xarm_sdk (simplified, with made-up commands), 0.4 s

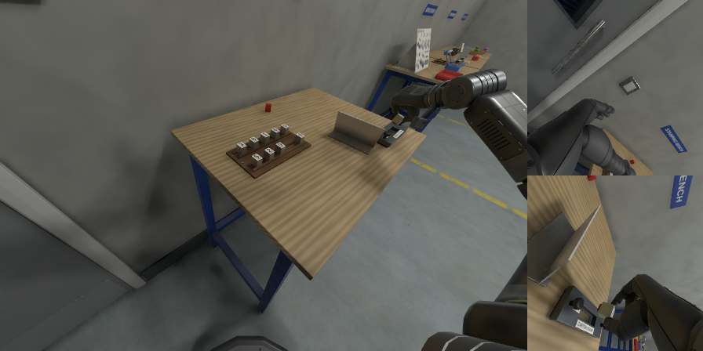R 549 -705 103, 23 -62 -75, 97 19 14, 11, tips 16 27 124, 15 60 125, 7 45 62, -10 43 56, -22 41 51. L 416 146 349, 64 -76 -5, -73 -63 25, 96, tips 15 12 123, 21 -106 124, 4 -106 125, -13 -107 122, -28 -104 102. Base. Camera 204 -37 348, 62 -33 -71, -38 -92 10
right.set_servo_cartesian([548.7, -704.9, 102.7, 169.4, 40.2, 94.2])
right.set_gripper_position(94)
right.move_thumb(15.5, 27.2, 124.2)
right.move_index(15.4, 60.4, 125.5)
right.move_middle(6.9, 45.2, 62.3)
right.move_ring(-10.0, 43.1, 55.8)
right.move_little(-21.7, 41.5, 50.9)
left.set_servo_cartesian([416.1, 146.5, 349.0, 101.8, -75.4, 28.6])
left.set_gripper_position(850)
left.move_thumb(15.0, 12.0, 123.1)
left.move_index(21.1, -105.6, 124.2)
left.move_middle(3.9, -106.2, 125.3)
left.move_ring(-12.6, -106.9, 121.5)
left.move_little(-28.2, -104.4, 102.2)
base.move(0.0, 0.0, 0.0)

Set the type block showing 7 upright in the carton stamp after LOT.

right.set_servo_cartesian([562.1, -724.2, 70.8, 179.6, 51.0, 110.7])
right.set_gripper_position(0)
right.move_thumb(17.8, 47.2, 118.2)
right.move_index(18.5, 41.8, 118.6)
right.move_middle(6.9, 44.7, 62.5)
right.move_ring(-10.1, 43.3, 55.6)
right.move_little(-21.3, 41.5, 50.9)
left.set_servo_cartesian([416.1, 146.4, 349.0, 101.6, -75.4, 28.8])
